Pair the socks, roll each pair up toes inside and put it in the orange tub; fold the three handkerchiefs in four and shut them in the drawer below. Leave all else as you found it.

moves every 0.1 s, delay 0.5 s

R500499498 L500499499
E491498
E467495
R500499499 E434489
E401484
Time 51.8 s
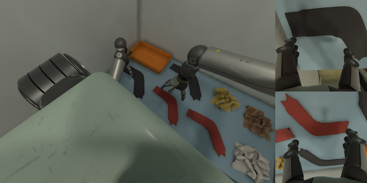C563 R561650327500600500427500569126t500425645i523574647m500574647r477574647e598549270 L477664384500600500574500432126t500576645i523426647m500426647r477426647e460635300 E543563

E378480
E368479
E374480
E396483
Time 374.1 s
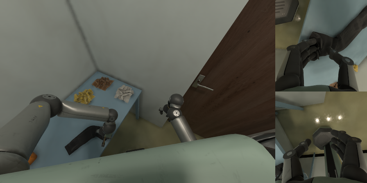C555 R557684325500600500585500448057t500462645i523536647m500536647r477536647e576638240 L437706298460592504409460511026t500522645i523478647m500479647r477478647e410594298 E491554

hold
hold
L500499499
L504498499500501497500
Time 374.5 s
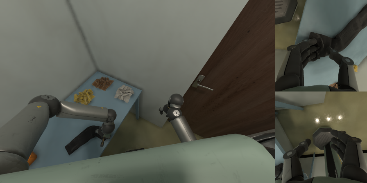C555 R557684325500600500585500448057t500462645i523535647m500536647r477536647e576638240 L435707298460591504409460511026t500523645i523479647m500479647r477479647e409594297 E491554

L508497499500501492500
L509498499499500488500
L509500498498500486500
L507502498498500484500
L506503499499500484500e471489484
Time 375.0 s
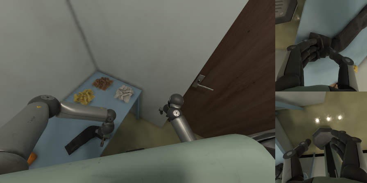C555 R557684325500600500585500448057t500462645i523536647m500536647r477536647e576638240 L435708298460591504409460511026t500523645i523479647m500479647r477479647e408594297 E491554

L503501500500500490500
hold
L501499499
hold
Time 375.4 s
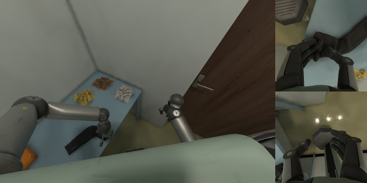C555 R557684325500600500585500448057t500462645i523536647m500536647r477536647e576638240 L439707298475597503404474512026t500523645i523479647m500479647r477479647e399591294 E491554

hold
hold
L502501499499500496500t500497500i500503500m500503500r500504500
L504502498499500493500t500498500i500501500m500501500r500501500
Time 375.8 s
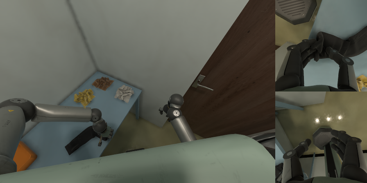C555 R557684325500600500585500448057t500462645i523536647m500536647r477536647e576638240 L441708298490599502401489512026t500523645i523479647m500479647r477479647e392588289 E491554

L504502498499500493500t500495498i500503499m500503499r500503499
L504500498499500494500t500498500i500502500m500502500r500502500
L504500499t500496500i500505500m500505500r500505500
L503500499t500497501
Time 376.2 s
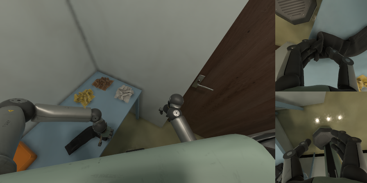C555 R557684325500600500585500448057t500462645i523536647m500536647r477536647e576638240 L441708298489599502401489512026t500523645i523479647m500479647r477479647e391588289 E491554

L503499499t500496500i500504500m500505500r500505500
Lt500496500i500505500m500505500r500505500
L502499499t500496500m500505500r500505500
L501500499t500496500i500504500m500505500r500505500
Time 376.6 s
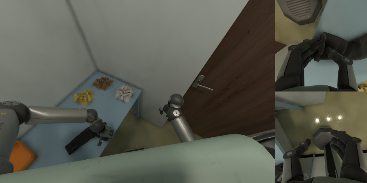C555 R557684325500600500585500448057t500462645i523536647m500536647r477536647e576638240 L443709297500600500401500512020t500519644i523482646m500482646r477482646e388587286 E491554

Lt500496500i500505500m500505500r500505500
Lt500496500m500505500r500505500
Lt500496500i500505500m500505500r500505500
Lt500495500i500505500m500505500r500505500
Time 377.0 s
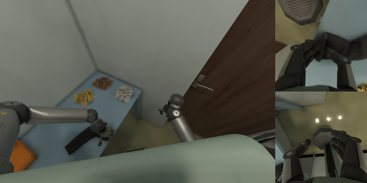C555 R557684325500600500585500448057t500462645i523536647m500536647r477536647e576638240 L444709297500600500401500512010t500515645i523487646m500487647r477488647e388588286 E491554

Lt500495500i500505500m500506500r500506500
Lt500494500i500505500m500507499
L500499499t500497499i500503500m500504498r500502499
Lt500493497i500502499m500507497r500503498
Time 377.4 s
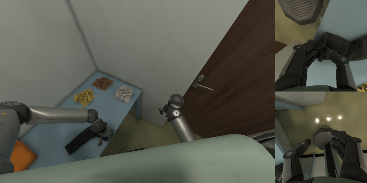C555 R557684325500600500585500448057t500462645i523536647m500536647r477536647e576638240 L444709297500600500401500512003t500512645i523491647m500492647r477492647e388588286 E491554

Lt500489495i500503498m500509496r500505498
Lt500487494i500504498m500510496r500505498
L499498499500500497500
L498496499499500494500r500503499
